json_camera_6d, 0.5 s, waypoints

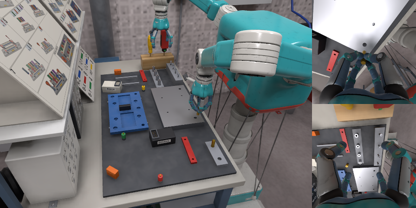R 24 -317 1157, 0 80 60, 79 36 -49, 100, tips 0 -57 123, 57 0 123, 0 57 123, -57 0 123. L 172 19 894, -2 82 57, 7 -57 82, 5, tips 0 8 121, 9 0 122, 0 -10 122, -9 0 122. Base. Camera 636, 1 -80 -60
{"right": {"position": [0.024, -0.317, 1.157], "rotation": [0.607, -0.474, 0.638, 0.795, 0.364, -0.485], "gripper": 0.100, "thumb": [0.000, -0.057, 0.123], "index": [0.057, 0.000, 0.123], "middle": [0.000, 0.057, 0.123], "ring": [-0.057, 0.000, 0.123]}, "left": {"position": [0.172, 0.019, 0.894], "rotation": [-0.998, -0.054, 0.043, 0.066, -0.569, 0.819], "gripper": 0.005, "thumb": [0.000, 0.008, 0.121], "index": [0.009, 0.000, 0.122], "middle": [0.000, -0.010, 0.122], "ring": [-0.009, 0.000, 0.122]}, "base": [0.000, 0.000, 0.000]}

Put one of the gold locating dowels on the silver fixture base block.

{"right": {"position": [0.025, -0.317, 1.157], "rotation": [0.607, -0.474, 0.638, 0.795, 0.364, -0.486], "gripper": 0.101, "thumb": [0.000, -0.057, 0.123], "index": [0.056, 0.000, 0.124], "middle": [0.000, 0.056, 0.124], "ring": [-0.056, 0.000, 0.124]}, "left": {"position": [0.167, 0.016, 0.910], "rotation": [-0.998, -0.056, 0.041, 0.066, -0.573, 0.817], "gripper": 0.000, "thumb": [0.000, -0.013, 0.105], "index": [-0.023, 0.000, 0.094], "middle": [0.000, 0.023, 0.093], "ring": [0.023, 0.000, 0.094]}, "base": [0.000, 0.000, 0.000]}
